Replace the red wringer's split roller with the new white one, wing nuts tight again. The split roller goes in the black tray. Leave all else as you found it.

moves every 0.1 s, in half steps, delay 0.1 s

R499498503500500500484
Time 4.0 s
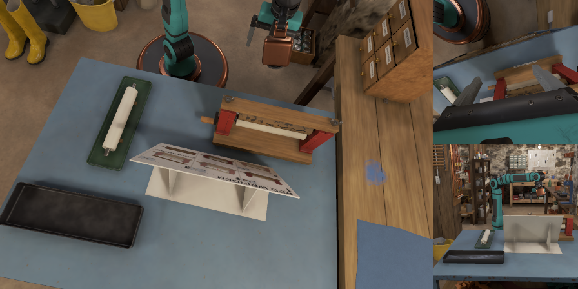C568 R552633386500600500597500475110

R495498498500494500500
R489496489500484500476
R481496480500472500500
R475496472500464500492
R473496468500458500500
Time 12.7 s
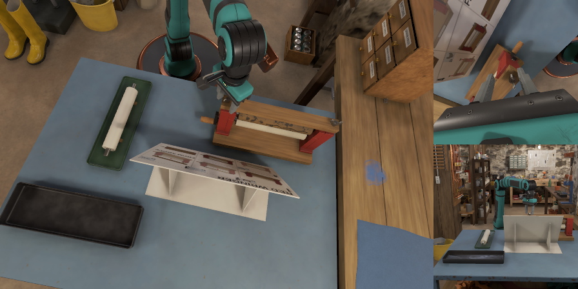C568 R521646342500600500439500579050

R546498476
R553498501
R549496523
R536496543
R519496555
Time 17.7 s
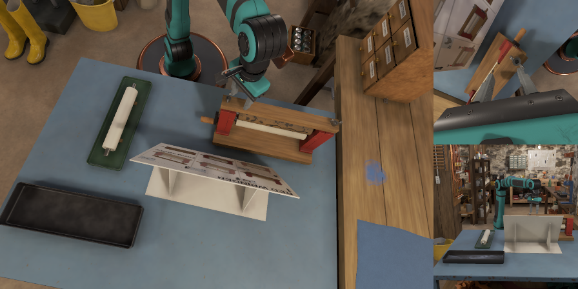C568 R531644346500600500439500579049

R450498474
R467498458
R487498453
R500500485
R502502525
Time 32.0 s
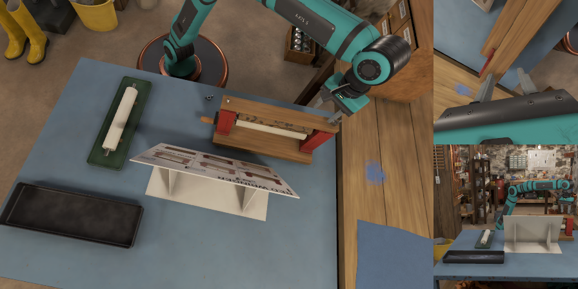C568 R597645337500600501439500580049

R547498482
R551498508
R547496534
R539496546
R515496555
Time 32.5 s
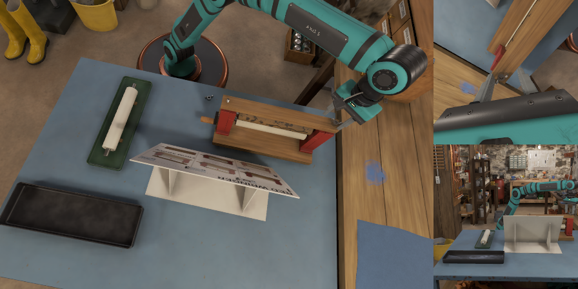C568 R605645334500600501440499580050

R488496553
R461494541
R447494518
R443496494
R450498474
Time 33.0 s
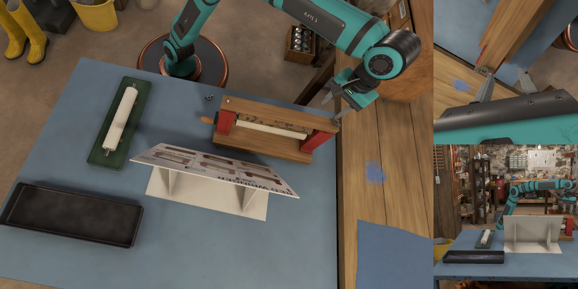C568 R603645343500600500440500580050

R469498459
R489496448
R519496453
R537498465498500501500
R548496490
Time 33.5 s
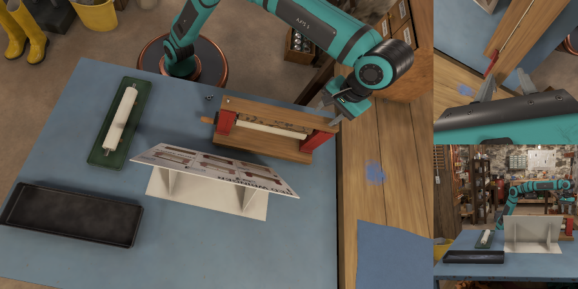C568 R598645334500600501439500579049

R549496514
R542496538
R531496552
R503496558
R477496553
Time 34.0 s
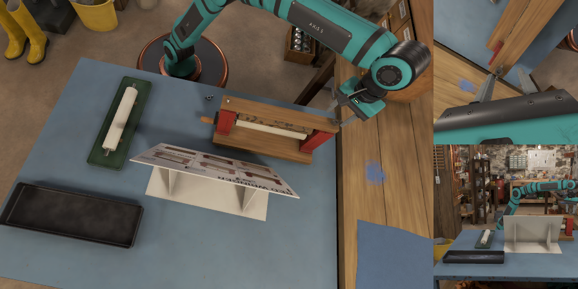C568 R607645336500600500440500580050

R455494532
R444494506
R445496482
R453498466
R474496455
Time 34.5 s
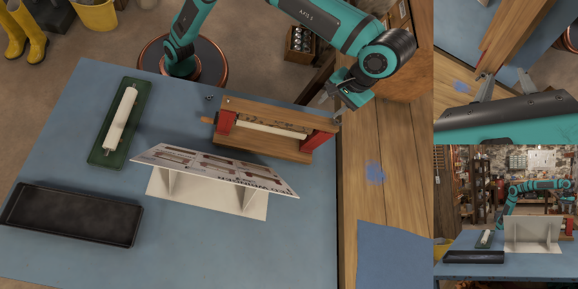C568 R600645342500600500439500579050

R498496449
R528498460
R545498474
R552498500
R549496523
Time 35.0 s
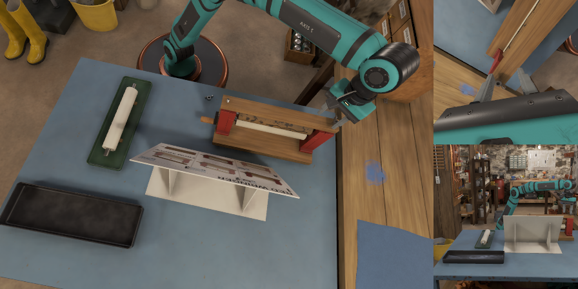C568 R600645332500600500439500579049

R537496545
R520494557
R491494556
R468496546
R451494523
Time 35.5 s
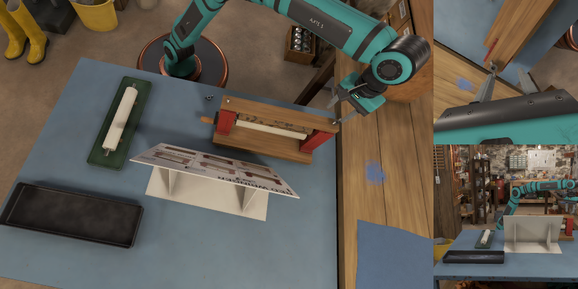C568 R607645340500600500440500580050

R445496498
R450496474
R459498459
R481496451
R509496450
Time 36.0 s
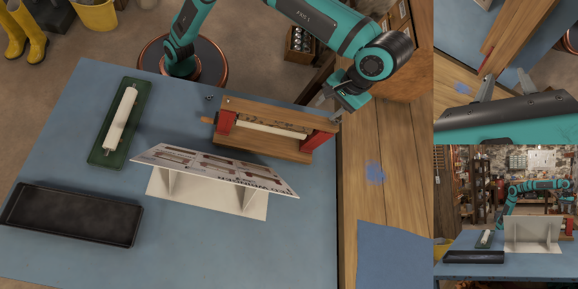C568 R597644339500600500439500579050

R538498466
R549498488
R553498512
R546496531
R530496546
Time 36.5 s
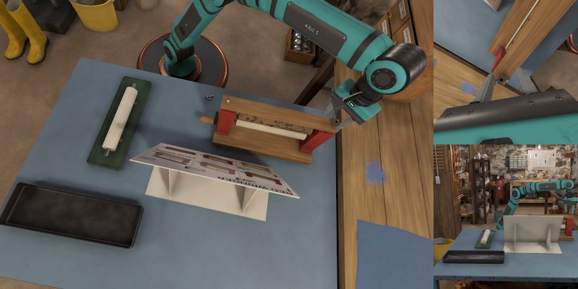C568 R603644332500600500440500580049

R510496550
R496496521
R492502482
R494510455
R496514454
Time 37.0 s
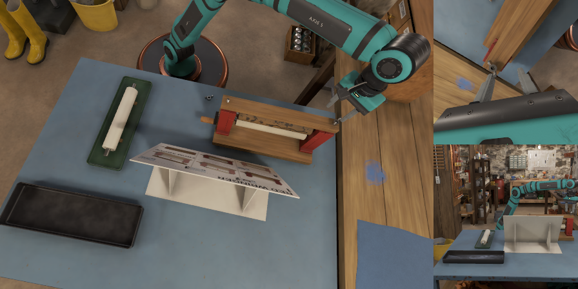C568 R607644338500600500439500580050

R497508473
R497500488
hold
hold
hold
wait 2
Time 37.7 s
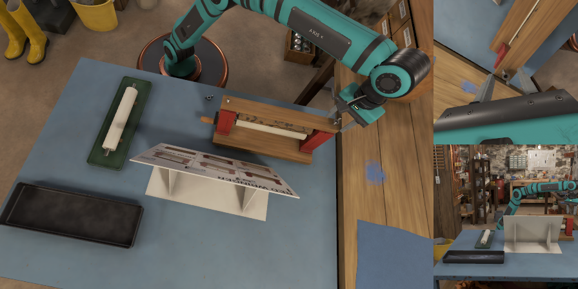C568 R606647331500600500439500580050

hold
R499496503500500500460
R499496503500500500460
R499498503500500500460
R497498503500500500480
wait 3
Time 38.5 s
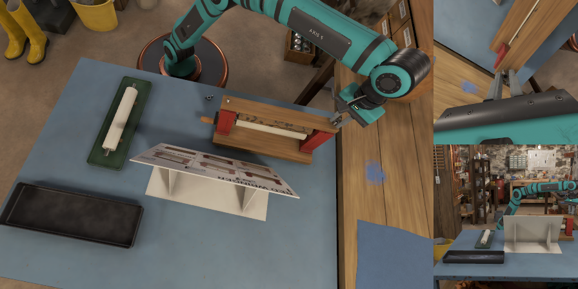C568 R606647331500600500439500580016

hold
R499484503
R499468503
R501454508500504500500
R506452515500510500500
R519474533500518500500
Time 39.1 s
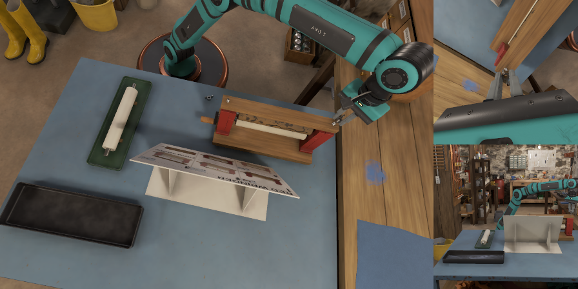C568 R607642332500600500440500580016

R529502553500524500500
R540536572500532500500
R545562581499536498500
R545582579499540498500
R542594573499540498500
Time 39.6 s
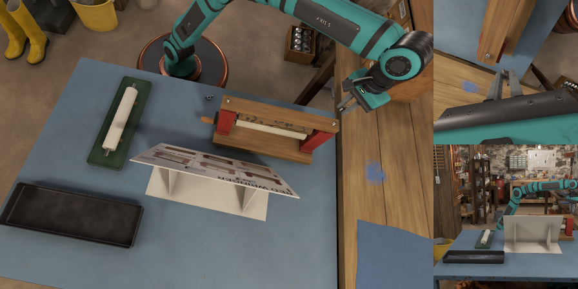C568 R614647344500600500459500591016

R536600565499542498500
R532604560500542500500
R526608552500542500500
R523612544500540500500
R519614533499540498500
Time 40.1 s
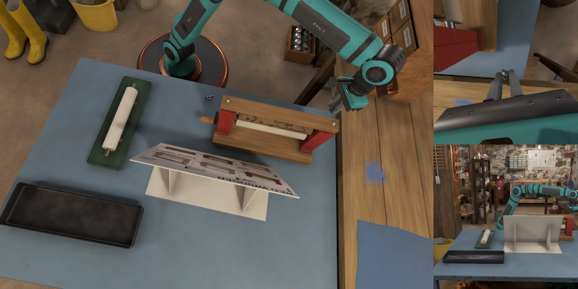C568 R622671357499600500491500600016

R513610525499536498500
R506596515499528498500
R501578508499518498500
R500558504
R497544503
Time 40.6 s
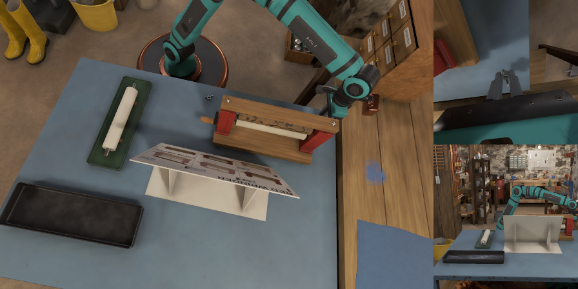C568 R625693361500600500513500599016

R499526503500500500500
hold
hold
hold
R498498501500500500520
hold
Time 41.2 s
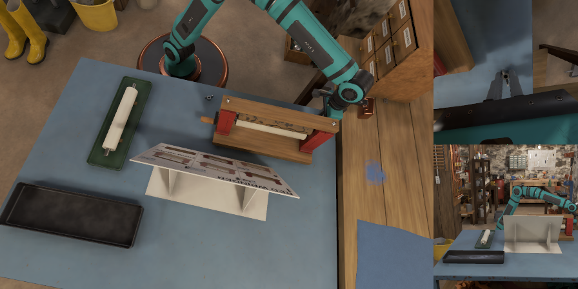C568 R625698361500600500514500599016

hold
hold
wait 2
R499470503
R497446503500500500510
R485424511
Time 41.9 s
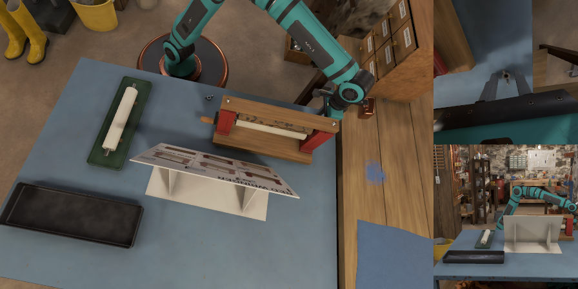C568 R625696361500600500514500599036

R467418520500500500516
R443412529500502500500
R422410536500502500507
R406410534500502500500
R401410527500502500508
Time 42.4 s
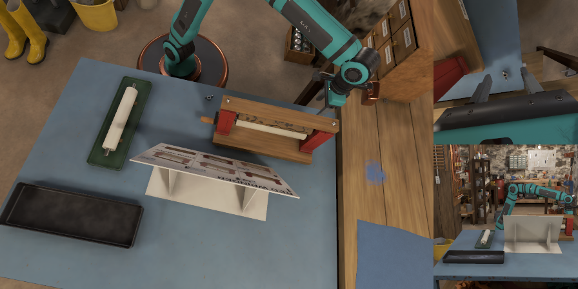C568 R614678366500600500514500599062

R398410515
R397410503500502500505
R396412490
R397412479500504500500
R402414464
